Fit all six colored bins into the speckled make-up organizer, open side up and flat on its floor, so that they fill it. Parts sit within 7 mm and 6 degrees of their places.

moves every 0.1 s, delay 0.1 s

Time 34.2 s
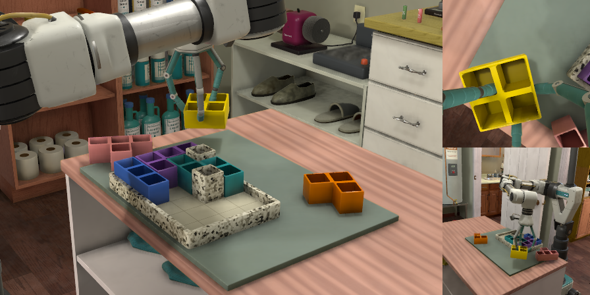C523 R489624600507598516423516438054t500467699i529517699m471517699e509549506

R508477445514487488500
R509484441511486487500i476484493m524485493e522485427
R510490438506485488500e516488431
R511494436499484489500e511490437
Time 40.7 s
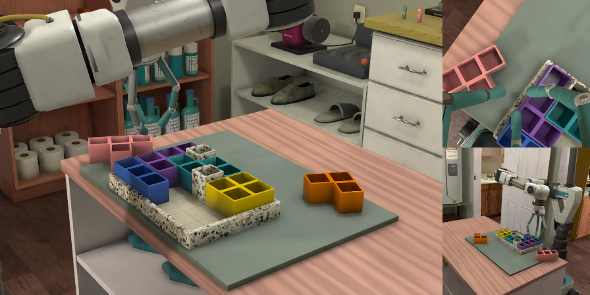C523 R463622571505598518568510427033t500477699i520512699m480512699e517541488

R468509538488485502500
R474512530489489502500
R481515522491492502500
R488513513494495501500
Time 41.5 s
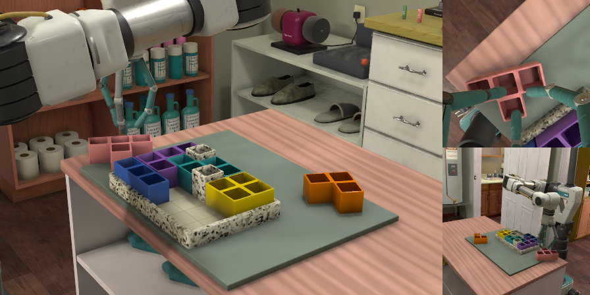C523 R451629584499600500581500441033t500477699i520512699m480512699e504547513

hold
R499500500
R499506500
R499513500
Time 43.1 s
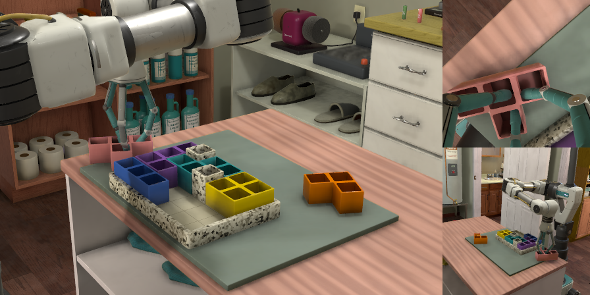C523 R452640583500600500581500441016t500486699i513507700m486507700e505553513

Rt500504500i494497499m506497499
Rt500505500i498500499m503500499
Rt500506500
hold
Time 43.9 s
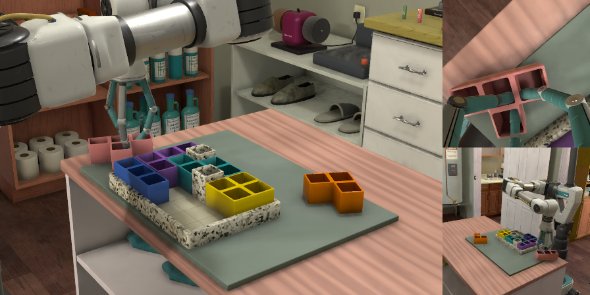C523 R452638583500600501581500441008t500494699i512505700m488505700e505552513

R503462487512509498500m533483483
R507461479514513499500
R511464472514516499500t500521490e521473454
R514470465512518500500
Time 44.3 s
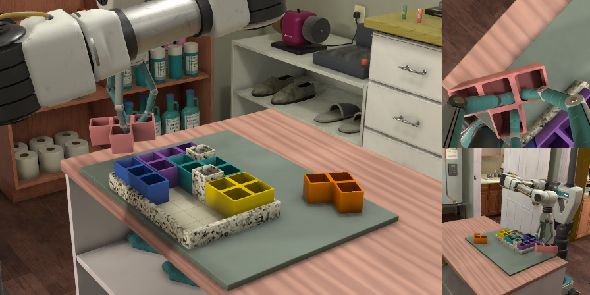C523 R454627580503599514574507433007t500494698i511505699m489505700e509545505

R516477461510519500500
R518483459507521501500
R519487459504522502500
R519491460501522504500
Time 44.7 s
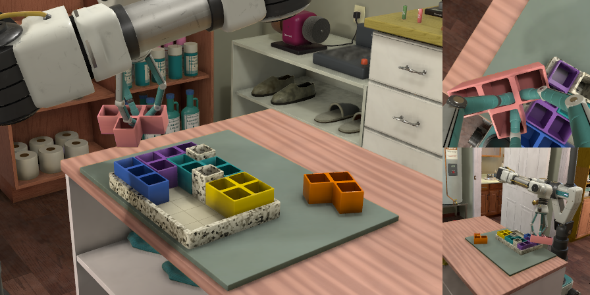C523 R460619568507597524557516419007t500494698i511505699m489505700e516538489

R519494461498522504500
R519497463496522505500e508498462
R518498463494521505500
R518498464493521505500
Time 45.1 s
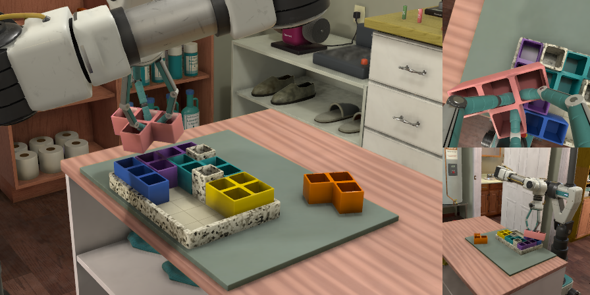C523 R467618554508597521534517407007t500495698i511505699m489505700e519537475

R518499463492521505500
R520499463491521505500
R521500461491520505500
R521500460492519505500
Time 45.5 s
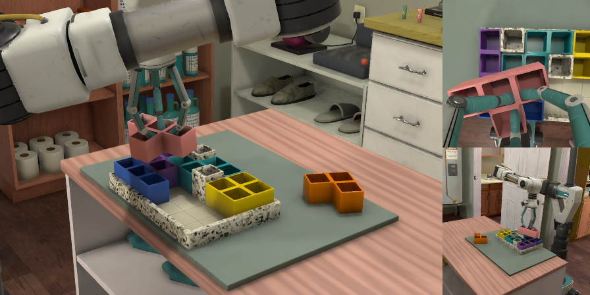C523 R474618541506599511510510401007t500495698i511505699m489505700e521537464

R521501460493518505500
R519502461494516504500i467484484m533483483e500508456
R517504466495513503500e500508459
R513505473497509502500e498507466
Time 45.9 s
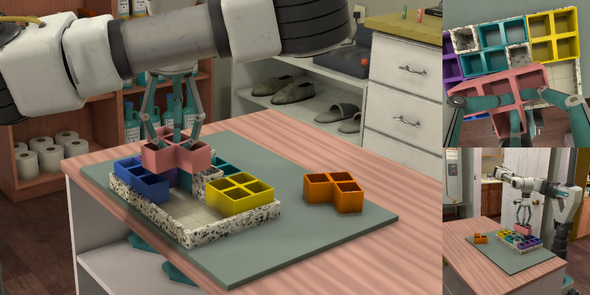C523 R480619527501600502489502401007t500495698i511505699m489505700e522540450

R508505482498506501500
R504503491
hold
hold
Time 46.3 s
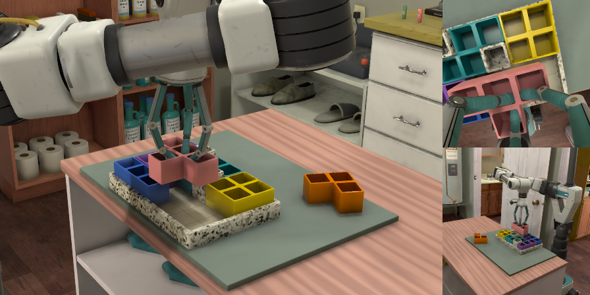C523 R484621521500600500483500402007t500495698i511505699m489505700e522542442

hold
R498500500501500501500
R499501500502500502500
R499504500
R499506500
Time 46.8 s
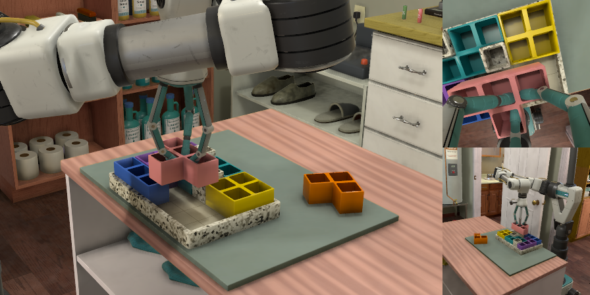C523 R484621521499600501482500402007t500495698i511505699m489505700e522542441

R498509500
R498512500
R499514500
R499515501
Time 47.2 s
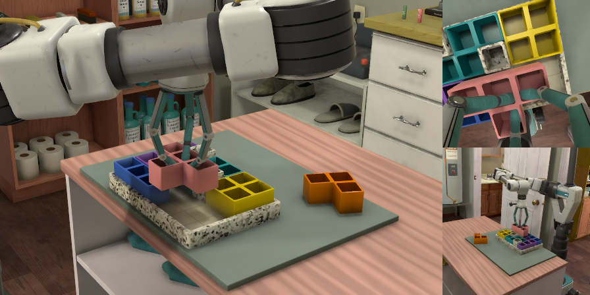C523 R484623521498600501482501402007t500495698i511505699m489505700e522544440

R499515501
R499514502
R499515501i467485484m534484483
R498515501
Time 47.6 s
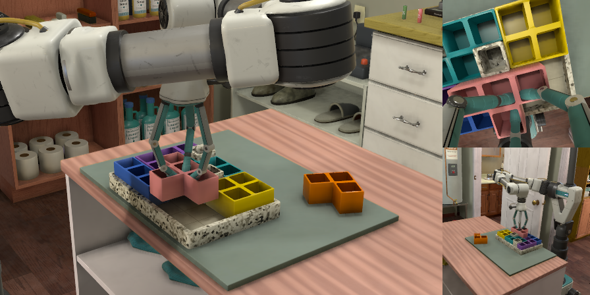C523 R484630521498600502482501402007t500495698i511505699m489505700e522547441

R498514501t500520491
R498512501t500515494i475488489m526487488
R498510501t500505498i491496497m509495497e500504500
R498507501t500499500i501500500m499500500e500502499
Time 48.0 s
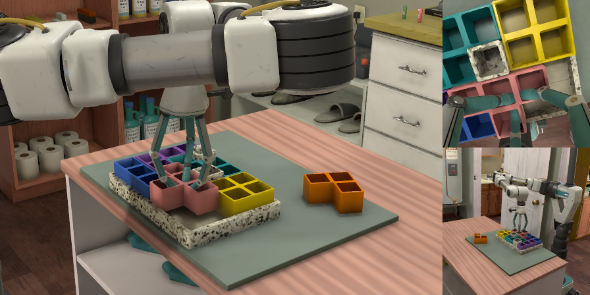C523 R484634522498600501482501402007t500495698i511505699m489505700e523550442

R498504501t500499500i501501500m499501500
Rt500499500i501501500m499501500
Rt500498500i501501500m499501500
Rt500493500i504503500m496503500
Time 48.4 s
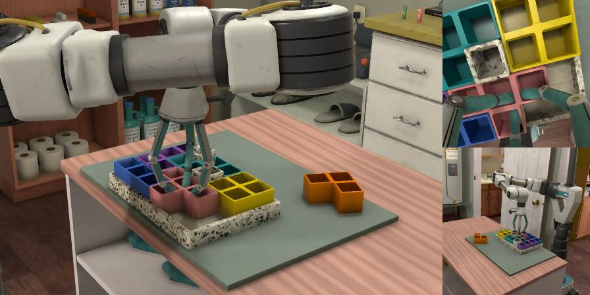C523 R483637522498600502482501402012t500492698i513506700m487506700e523550442

Rt500488501i506505500m494505500
Ri506506500m494505500
Rt500496501i501502500m499502500
Ri498499500
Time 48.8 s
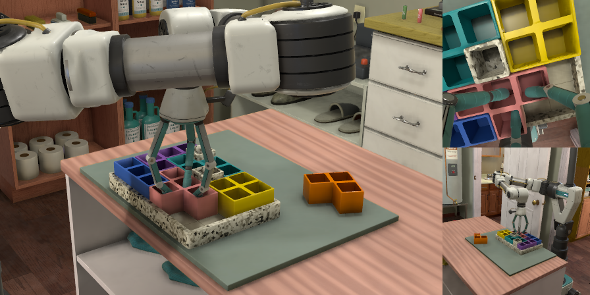C523 R483637522498600502482501402028t500482699i518510700m482510700e523550443

R499498500m502499500
R499493501
R499485502
R502473503t500495500i503502500m498502500
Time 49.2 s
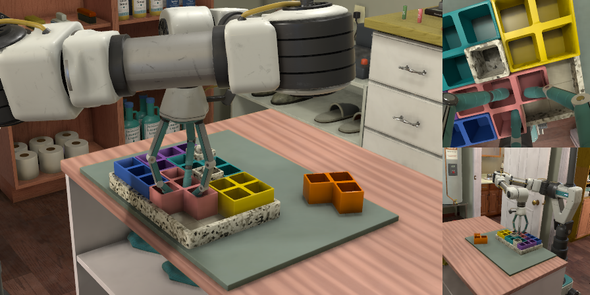C523 R483636522498600502482501402026t500481700i517510700m482510700e523550442

R506463503501501499500
R519461504502503497500
R536468507505506494500e494486478
R550479509508509491500
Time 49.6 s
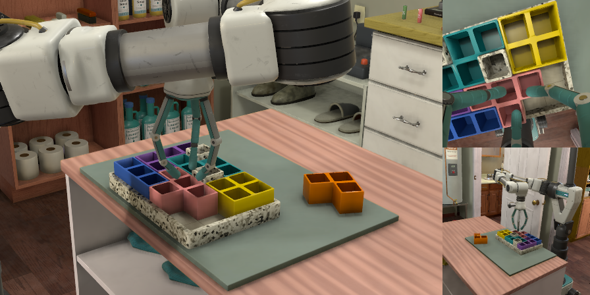C523 R487625523500600503481503402034t500477700i520512700m480512700e522546441

R557488511511511488500
R558493511512512486500
R558496511513513485500
R560498512511514487500
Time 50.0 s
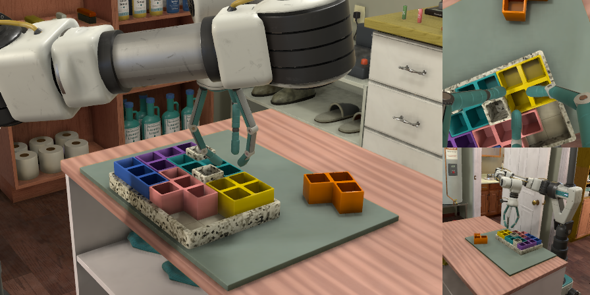C523 R504621527511599512471515405034t500476700i520512700m480512700e520544433

R562499512509515490500e498505488
R564500514505514496500e501503499
R565501515500514502500
R563503515495512509500
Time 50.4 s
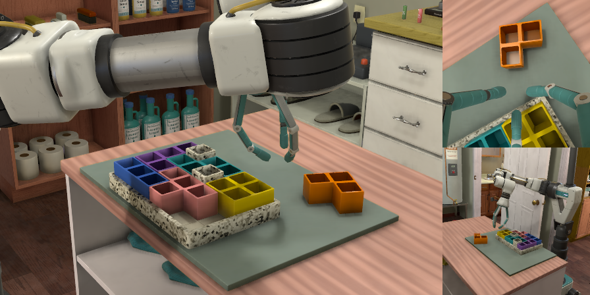C523 R529621532525595519458529414034t500476700i520512700m480512700e520545429

R558504515491510513500
R549507513490508515500
R540510511490506515500
R530513508492505513500
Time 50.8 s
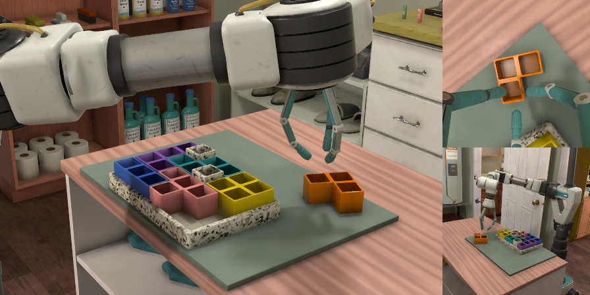C523 R547623535512599508445513418034t500476700i520512700m480512700e522547440

R520514505494504510500
R511512503496502506500
hold
R500503500
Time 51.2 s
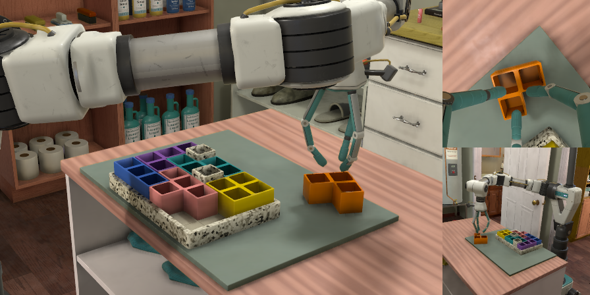C523 R553628537500600501441501420034t500476700i520512700m480512700e524551451

hold
hold
hold
R499505501
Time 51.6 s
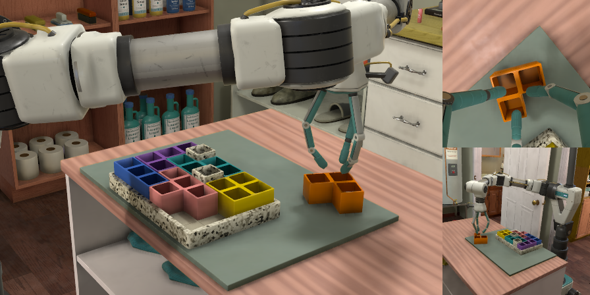C523 R554629536500600500441500420034t500476700i520512700m480512700e524551452

R500511500
R500517500499501500500
R499519500
R498519500
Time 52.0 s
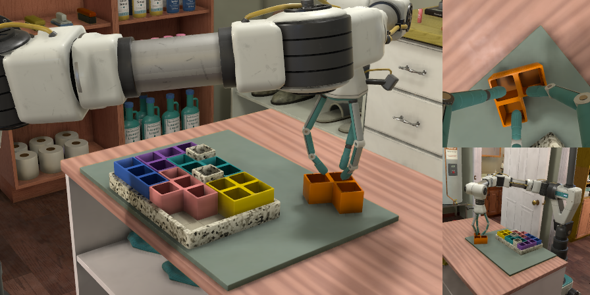C523 R554633536500600500440500420034t500476700i520512700m480512700e524552452

R498517500500500500500t500503500i497498500m503498500
R498513499t500505500i495497500m505496500
R498510499t500505500m505497500
R497506499t500505500i495497500m505497500
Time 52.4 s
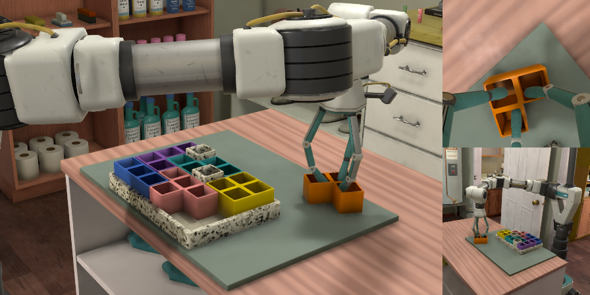C523 R554638536500600499440500420028t500479700i518510700m483510700e525555452

R497502498t500505500i495497500m506497500
Rt500505500i495497500
Rt500505500i495497500m501499500
R498499500t500505500i499501499m501500499
